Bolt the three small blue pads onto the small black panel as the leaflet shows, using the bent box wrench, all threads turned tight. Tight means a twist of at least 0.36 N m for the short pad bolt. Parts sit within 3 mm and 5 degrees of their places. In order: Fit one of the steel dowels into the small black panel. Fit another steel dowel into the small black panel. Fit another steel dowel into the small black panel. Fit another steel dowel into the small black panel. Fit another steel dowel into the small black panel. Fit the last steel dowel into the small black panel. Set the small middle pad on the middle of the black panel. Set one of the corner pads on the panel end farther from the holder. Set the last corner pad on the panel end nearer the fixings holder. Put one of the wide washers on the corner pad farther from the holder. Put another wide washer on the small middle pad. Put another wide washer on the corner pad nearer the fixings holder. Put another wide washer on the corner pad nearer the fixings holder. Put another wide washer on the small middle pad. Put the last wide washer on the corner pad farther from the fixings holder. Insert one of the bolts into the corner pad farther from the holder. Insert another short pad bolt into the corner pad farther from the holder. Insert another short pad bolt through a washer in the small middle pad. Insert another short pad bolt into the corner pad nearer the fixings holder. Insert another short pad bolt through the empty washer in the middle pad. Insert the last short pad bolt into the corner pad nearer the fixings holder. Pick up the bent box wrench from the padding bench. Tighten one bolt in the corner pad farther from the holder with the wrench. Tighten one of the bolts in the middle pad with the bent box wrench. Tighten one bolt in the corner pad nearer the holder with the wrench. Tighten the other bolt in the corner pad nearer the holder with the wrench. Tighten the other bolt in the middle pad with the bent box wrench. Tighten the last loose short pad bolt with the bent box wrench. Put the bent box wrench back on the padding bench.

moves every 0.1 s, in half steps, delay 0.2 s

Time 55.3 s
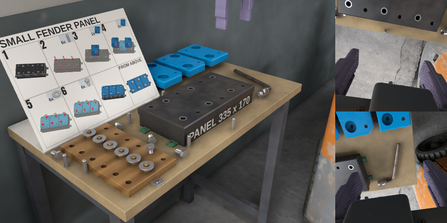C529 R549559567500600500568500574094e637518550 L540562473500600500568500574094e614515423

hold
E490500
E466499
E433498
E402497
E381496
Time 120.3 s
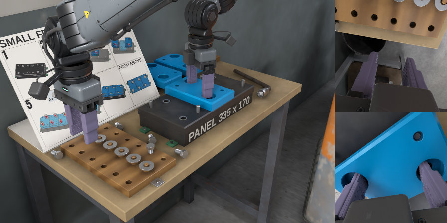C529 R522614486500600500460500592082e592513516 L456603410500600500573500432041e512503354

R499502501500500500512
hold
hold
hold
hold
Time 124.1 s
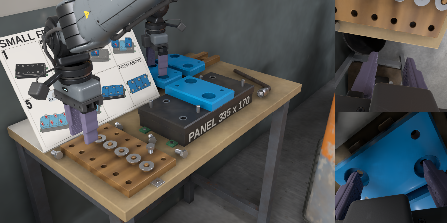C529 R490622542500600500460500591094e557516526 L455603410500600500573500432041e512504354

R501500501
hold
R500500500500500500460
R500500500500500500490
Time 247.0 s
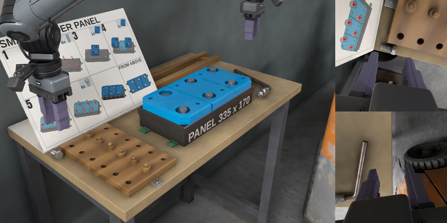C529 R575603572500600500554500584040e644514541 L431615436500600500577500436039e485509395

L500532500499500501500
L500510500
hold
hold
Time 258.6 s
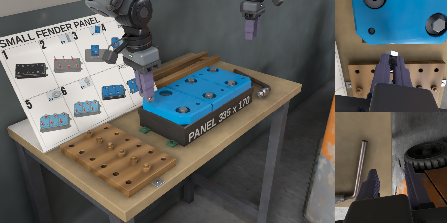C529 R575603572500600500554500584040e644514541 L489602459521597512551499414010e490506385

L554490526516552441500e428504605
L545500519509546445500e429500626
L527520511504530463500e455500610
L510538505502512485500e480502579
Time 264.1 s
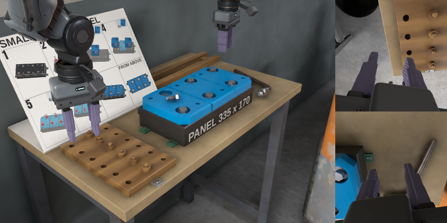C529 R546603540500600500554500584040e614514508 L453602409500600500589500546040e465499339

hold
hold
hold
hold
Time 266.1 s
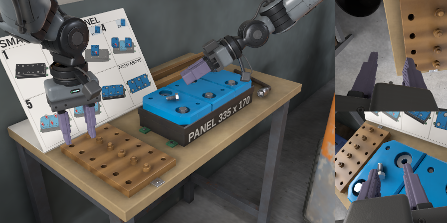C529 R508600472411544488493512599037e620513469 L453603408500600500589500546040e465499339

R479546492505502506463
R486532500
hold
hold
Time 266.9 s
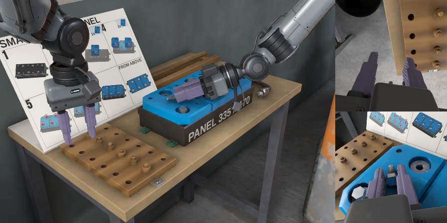C529 R504608467406534495495500600020e611518468 L453603409500600500589500546040e465499339

hold
hold
R501502501
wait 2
R501496501
R500488500500500497500
R489468494499494490500
R475456488498486480500
R462472480497476465500e507498504
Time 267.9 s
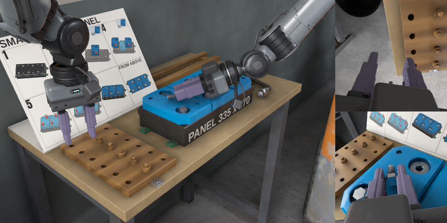C529 R503604466408538493493501600020e614516468 L453603409500600500589500546040e465499339

R456494476499468449500
R461502482503464442500
R475504491511466438500
R490504504518470437500
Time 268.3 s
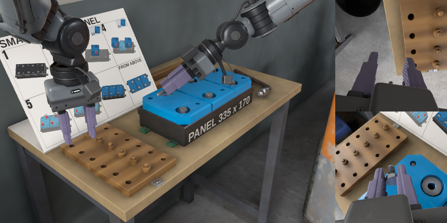C529 R495601462430567475472507596020e610518471 L453603409500600500589500546040e465499339

R497502514522472438500
R505502528528474439500
R510500540533478439500
R512498549539482442500
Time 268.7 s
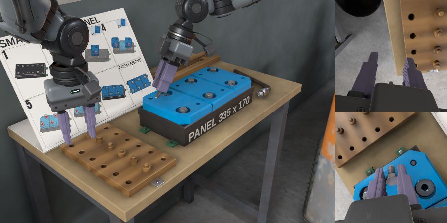C529 R494601465473594479456508589020e594524478 L453603409500600500589500546040e465499339

R514498556540484446500
R511512547534488460500
R506526530523494475500
R507520516510498488500
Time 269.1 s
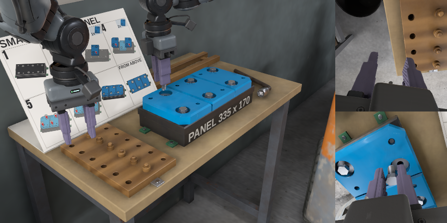C529 R496602476511599506447501585020e576525488 L453603409500600500589500546040e465499339

hold
R501502499500500500500
hold
hold
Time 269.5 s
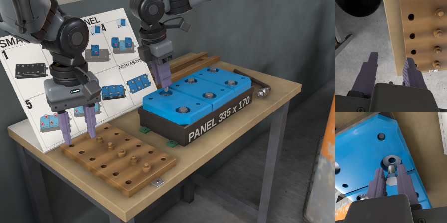C529 R497604478517598510446500584020e572525490 L453603409500600500589500546040e465499339

R497506503501500501500
R496514504501500504500
R497516503
R501514501
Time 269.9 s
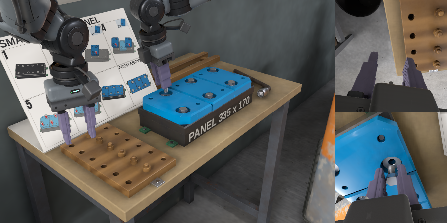C529 R496606478515598511446499584020e572525491 L453603409500600500589500546040e465499339

R500510500
R500508500
R501506499
R503504497
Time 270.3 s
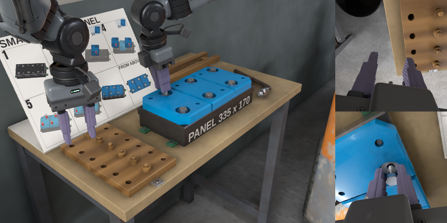C529 R496609478515598511446498584020e571525491 L453603409500600500589500546040e465499339

R501504499
R501506499
R501508499
R500506500
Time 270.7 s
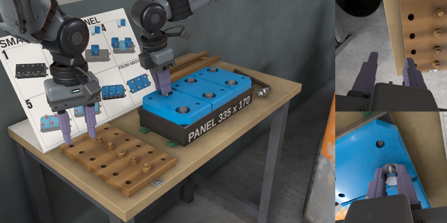C529 R496610478515598511446498584020e571525491 L453603409500600500589500546040e465499339

hold
R500500500
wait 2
R500500500500500500510
hold
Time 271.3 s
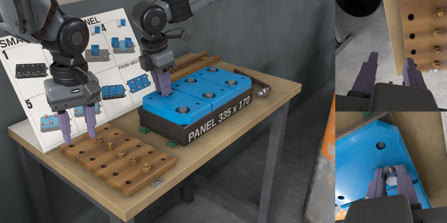C529 R497611478515598511446498584020e571525491 L453603409500600500589500546040e465499339

hold
hold
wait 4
R500480500
R500462500
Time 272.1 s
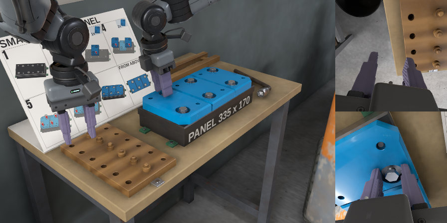C529 R497611478515598511446498584030e571525491 L453603409500600500589500546040e465499339

R500472500
hold
hold
hold
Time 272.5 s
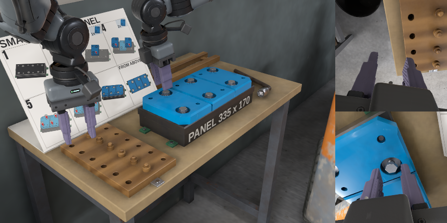C529 R497605478514598511446498584030e573525491 L453603409500600500589500546040e465499339

B501499500
B507492500
B516482500
B522474500
B522474500
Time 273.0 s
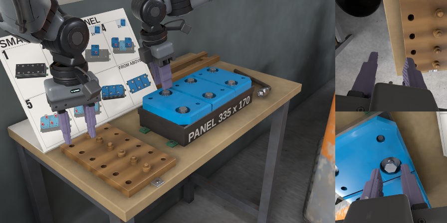C529 R496605480515598511446499584030e573525496 L453603411500600500589500546040e465499344

B515483500
hold
hold
hold
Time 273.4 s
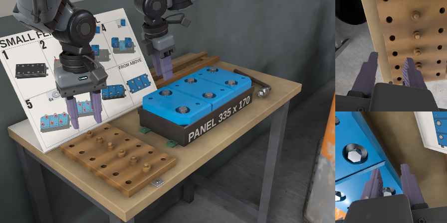C529 R497605494515598511446498584030e573525506 L454603425500600500589500546040e466499355

hold
hold
hold
R536500510499518501506
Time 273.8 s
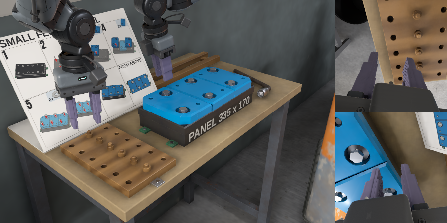C529 R497605493515598511446498584030e573525505 L454603423500600500589500546040e465499354

R573502522498538504500
R604504529498550504500
R609502532497556506500
R613504534498558507500
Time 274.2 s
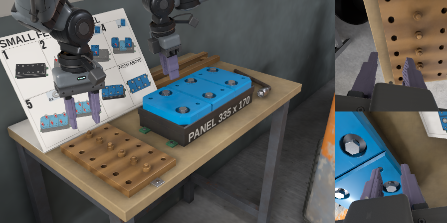C529 R508605496515599507463498593030e588525505 L454603423500600500589500546040e466499354

R615504535500560506500
R616502537501560507500
R613502536501560507500
R613504536501560507500
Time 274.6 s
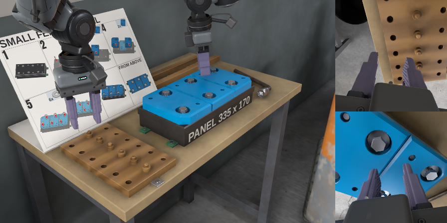C529 R533606504511599500509499600036e614518496 L454603423500600500589500546040e465499354

R611504536503558506500
R612504538504558504500
R613502539505560506500
R615504538505560506500
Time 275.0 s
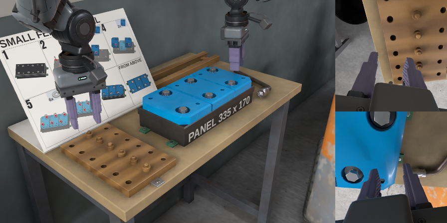C529 R558607512505600497552500585036e626507474 L454603423500600500589500546040e465499354

R609508535506554503500
R580526527504540502500
R548548516503524500500
R519558509
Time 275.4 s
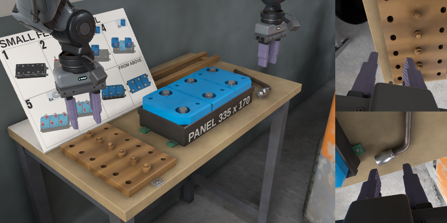C529 R582608520500600499583500556036e620503458 L454603423500600500589500546040e465499354

R504554504500502500500
R500532500
hold
R500500500
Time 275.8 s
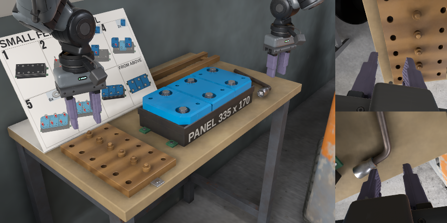C529 R586620522500600500587500549036e618506462 L454603423500600500589500546040e465499354

hold
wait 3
R499498499
hold
R499500499
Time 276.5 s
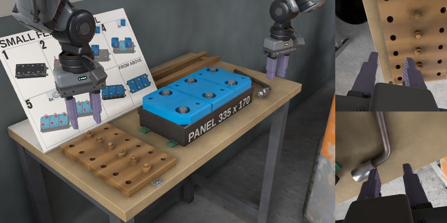C529 R586620522500600500587500550036e618506462 L454603423500600500589500546040e465499354

hold
hold
R486514524
R471526549500498500500
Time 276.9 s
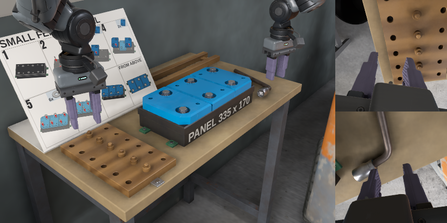C529 R586620522500600500587500550036e618506462 L454603423500600500589500546040e466499354

R462530562
R467534558500498500500
R479538539500498500500
R489538518500498500464
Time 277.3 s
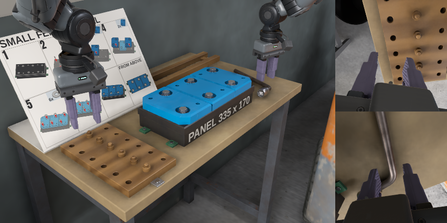C529 R579627533500600500586500551036e613514473 L454603423500600500589500546040e465499354

R497524506
hold
hold
R501500499
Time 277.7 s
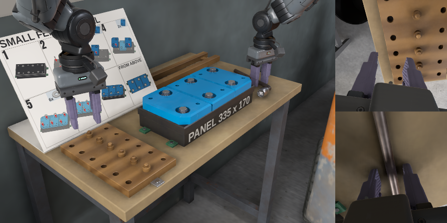C529 R577632536500600500586500551036e610517478 L454603423500600500589500546040e465499354

hold
hold
hold
hold
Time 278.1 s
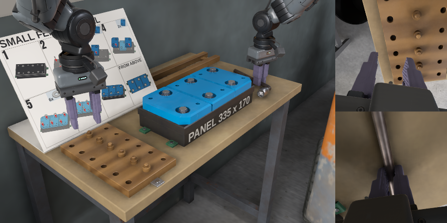C529 R578632536500600500586500551012e610517478 L454603423500600500589500546040e465499354

hold
R499486499
R499466499
R500442500501498499500
R499426496504492496500
R491432487516474491500
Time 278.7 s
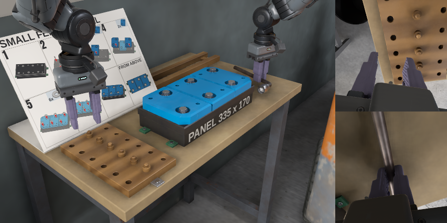C529 R578625536500600500585499552012e613515474 L454603423500600500589500546040e465499354

R480446475525458485500
R476456465530450485500
R474466461530450488500
R476470460531450490500e534488583
